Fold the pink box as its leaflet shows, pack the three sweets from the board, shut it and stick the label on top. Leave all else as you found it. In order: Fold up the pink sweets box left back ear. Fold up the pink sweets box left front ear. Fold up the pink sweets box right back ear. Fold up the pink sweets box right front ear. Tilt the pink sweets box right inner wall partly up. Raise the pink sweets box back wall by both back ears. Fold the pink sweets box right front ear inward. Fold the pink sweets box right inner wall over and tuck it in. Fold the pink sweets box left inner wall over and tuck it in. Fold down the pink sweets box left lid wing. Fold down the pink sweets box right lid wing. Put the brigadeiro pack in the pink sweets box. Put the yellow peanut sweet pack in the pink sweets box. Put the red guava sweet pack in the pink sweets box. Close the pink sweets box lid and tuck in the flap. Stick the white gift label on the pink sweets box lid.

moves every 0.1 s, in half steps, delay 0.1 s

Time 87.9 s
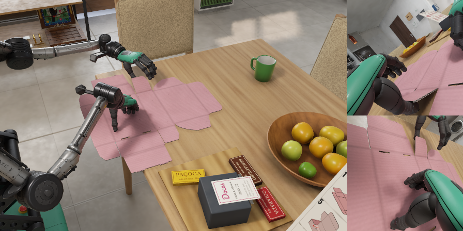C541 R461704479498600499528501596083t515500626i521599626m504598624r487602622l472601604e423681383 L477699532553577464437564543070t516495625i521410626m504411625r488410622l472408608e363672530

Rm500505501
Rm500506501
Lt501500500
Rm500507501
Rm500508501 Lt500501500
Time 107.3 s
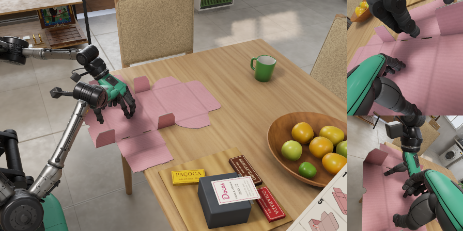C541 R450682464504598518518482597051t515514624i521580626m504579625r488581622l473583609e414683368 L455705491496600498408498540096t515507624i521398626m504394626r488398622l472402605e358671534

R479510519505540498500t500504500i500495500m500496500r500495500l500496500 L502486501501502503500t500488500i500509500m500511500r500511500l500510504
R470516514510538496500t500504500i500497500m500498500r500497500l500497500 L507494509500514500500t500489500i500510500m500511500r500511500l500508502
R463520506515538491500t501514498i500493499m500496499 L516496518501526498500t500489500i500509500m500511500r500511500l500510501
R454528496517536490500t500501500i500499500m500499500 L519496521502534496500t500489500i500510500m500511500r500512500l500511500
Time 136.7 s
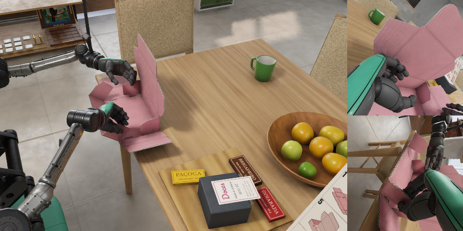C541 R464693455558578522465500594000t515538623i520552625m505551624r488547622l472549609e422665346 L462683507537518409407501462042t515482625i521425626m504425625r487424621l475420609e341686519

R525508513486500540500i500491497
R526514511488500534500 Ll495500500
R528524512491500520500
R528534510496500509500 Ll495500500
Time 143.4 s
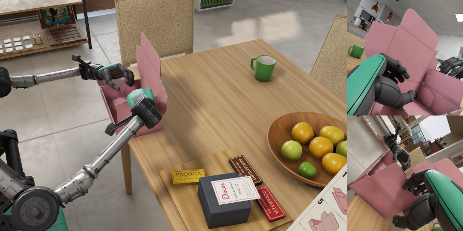C541 R482676456518589542455469584060t515510624i521583626m504587625r488583621l473586609e432665360 L460688507544516411420553470026t517472624i521431625m504431625r487430621l476427609e345689509

R484542543m500498500
R488550534i500502500m500498500
R492552525t500501500i500501500m500498500l500499500
R496550514497500501500t501504500i500498500m500499500
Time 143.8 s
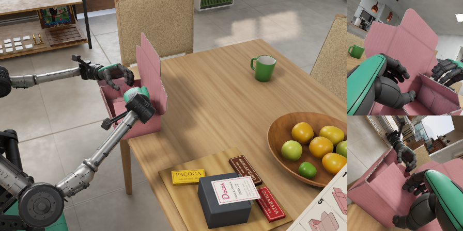C541 R478684465519589541456471585058t515510624i521582625m504584625r488583621l473586610e431669365 L460688507544516411420553470026t517472624i521431625m504431625r487430621l476427609e345689509

R500548506495502502500t501510500i500495500m500498500r500496500l500496500
R502542501491502501500t501520497i500489499m500495499 Lt498504500i500499500m500499500l497501500
R502534496489502500500t501522496i500487498m500493499r500493500l500494500 Lt498505500i500498500m500498500r500498500l497500500
R502526494487504499500t501517496i500487498m500494499r500494500l500495500 L500512500t498506500i500497500m500497500l497499500
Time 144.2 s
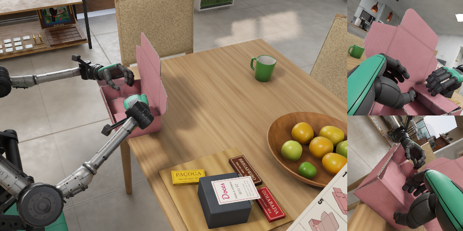C541 R478693466519591537457474586041t515523623i520578625m504580625r488580621l473581610e430670366 L460688507544516411420553470026t518472624i521430625m504430625r487430621l476426609e345689509

R502520496489504500500t502506499i500491499m500498500 Lt497507500r500498500
R501518498487504499500t503507499i500488498m500495500r500494500l500494500 Lt496507500l496500500
R501514498487502499500t503507499i500488498m500495500r500495500 Lt495508500l495500500
R502512496487504499500t502510498i500489499m500494500r500495500l500495500 Lt495508500l495501500
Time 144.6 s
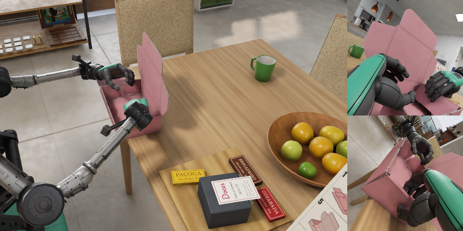C541 R478697465520593529459481589028t515530622i520571624m504574624r488573621l473575610e431669366 L460688507544516411420552470031t518474624i521428625m504428625r487427621l475424609e345689509

R502514496487504499500t502511498i500490499m500496500r500496500l500496500 L498512499t495508500l495501500
R503514499487504499500t502512497i500491498m500496499r500496500l500496500 L498512499t495509500l495502501
R502516501487502499500t502513496i500491498m500495499r500496500l500496500 Lt494508500
R501520503485502500500t502513496i500490498m500495499r500496500l500496500
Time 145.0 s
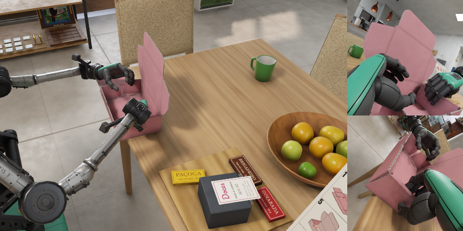C541 R478698464522595522461488591017t515535621i520566624m504569624r488568621l473570610e432669367 L460687507543516411420552470035t516478624i521428625m504428625r487427621l473424609e345689510

R501526503485502500500t502508498i500492499m500498500 L500514500l496503500
R504532502485504500500t502504500i500494499m500501501
R502536501485504500500t501501500i500496499m500502501 Ll496503500
R503528499t501499501i500497500m500502501 Ll495503500
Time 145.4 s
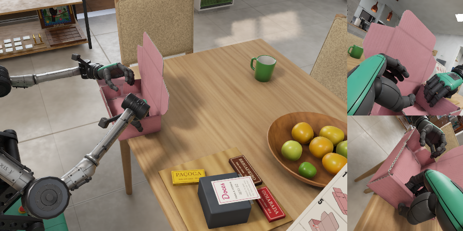C541 R478700464523596512463497593019t515533622i520567625m504567624r488565622l473566610e434668369 L460687507543516411420552470036t515479624i521428625m504428625r487427621l472425609e345689510

Rt501502499i500495499 Lt496506500
R505512493499500502500t502514496i500490498m500497499
R506508492501498503500t503525490i500483495m500493498r500497499 Ll496502500
R508506490503498503500t503526489
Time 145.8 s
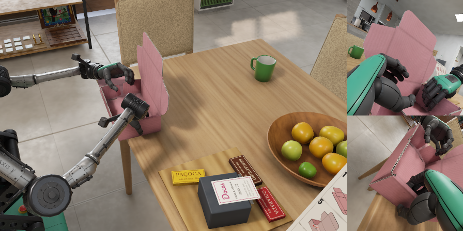C541 R478702464523597510463499593020t515533623i520568625m504568624r488565622l473566610e434668369 L460687507544516411420553470037t514480624i521428625m504428625r487427621l471426609e345689510

R508504490503498503500t503526489i500480494m500492498r500496499l500498500 Lt497504500
R506504490506500502500i500480494
R506502490506500502500i499480494m500492498r500496499l500497500 Lt497503500l497501501
R506498490506500502500t502522490i499482494m500493498r500496499l500497500
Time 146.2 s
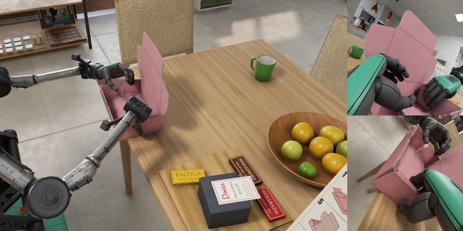C541 R479702463521597514462495592007t516541621i521562624m504564624r488563621l473564610e433668368 L460687507544516411420553470038t515481625i521428625m504428625r487427621l472426609e345689510

R507496494504498502500i499483495m500494499l500497500
R507496494504498502500 Lt497502500l496502500
R508498492504500502500t503519491i500481493m501493497l500497499
R508498492506500502500t503520490i500480492m501492497r501497499l500497499 Lt497502500
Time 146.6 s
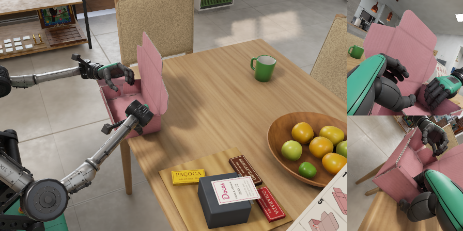C541 R479702462519597518461491592004t515543620i520561625m504562624r487562621l473563610e433669367 L460687507544516411420553470037t515480625i521428625m504428625r487427621l472425610e345689510

R507498494
Lt497502500
hold
hold
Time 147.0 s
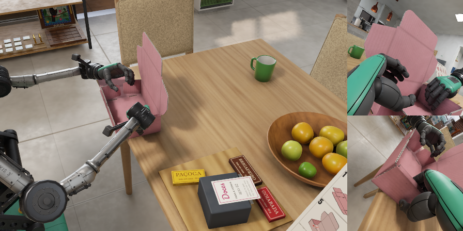C541 R479702462518596520461489591003t516542621i522560625m504561624r488562621l473562609e432669367 L460687507544516411420553470037t515480625i521428625m504428625r487427621l472425610e345689510

R502494501496502494500t501519491i498483493 Lt497501499l496503500
R497488507492504488500t500509497i499492498m500497499r500499500l500499500e507490494
R494486510491506485500t500499500i500501500m500501500r500501500l500501500e509488495
R493490512491506485500
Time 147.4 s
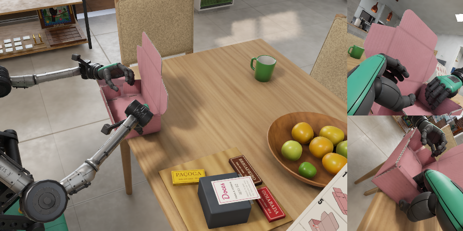C541 R479701462523596516462494592005t516541621i522560625m504561624r488562621l473562609e433667366 L460687507544516411420553470035t515478624i521428625m504428625r487427621l472426609e345689509

R497496512498504480500t500500499i500503500m500502500r500503500l500503500 Lt497503500l496502500
R502500510505502474500t500501499i500503500m500503500r500503500l500503500
R506502511511500470500t500500499i500504500m500504500r500504500l500504500 Ll496501500
R512502514514498467500t499489501i500509500m500510501r500509500l500509500
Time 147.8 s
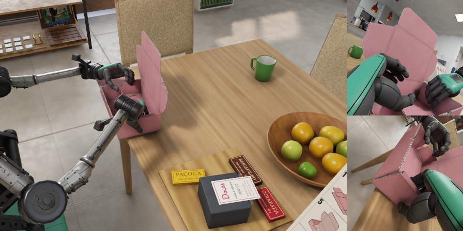C541 R479700463536592513464500593012t516536622i522563625m504563624r488564621l473565609e432667364 L460687507544516411420553470035t515478624i521428625m504428625r487427621l472427609e345689509

R515502515515498465500t499485502i499508500m500508501r500507501l500509500 Lt497504500
R518504514513500464500t498484501 Ll496501500
R514506512513500464500t499492501 Ll496501500
R511508511514500467500t500499500
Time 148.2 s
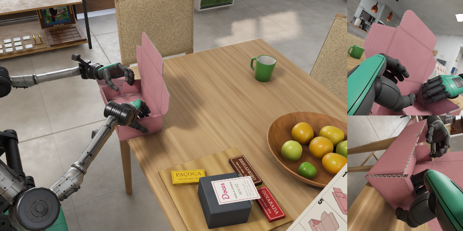C541 R483700467559577523464500593037t515520624i521572625m504572625r488573622l473574609e427670360 L460687507544516411420553470035t515478624i521428625m504428625r487427621l472426609e345689510

R507514505511500474500t500502501
R504520502506500485500l499500500
R500526500501500492500
R499530502 Lt497505501
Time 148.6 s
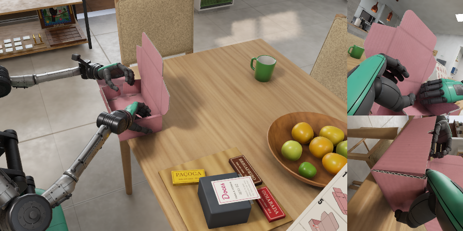C541 R485702468570566527464500593036t515521625i521572625m504572625r488573622l473575609e424672358 L460687507544516411420553470035t515478624i521428625m504428625r487427621l472426609e345689510

R499524502 Ll496501501
hold
hold
hold
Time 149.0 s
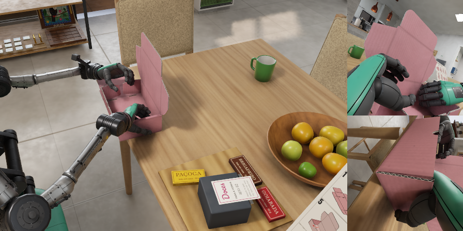C541 R484703468570566527464500593036t515521625i521572625m504572625r488573622l472575609e424673359 L460687507544516411420553470036t515479625i521428625m504428625r487427621l472425610e345689509

Lt497503499l496501500
R503520497502500496500
Rt501501499
hold
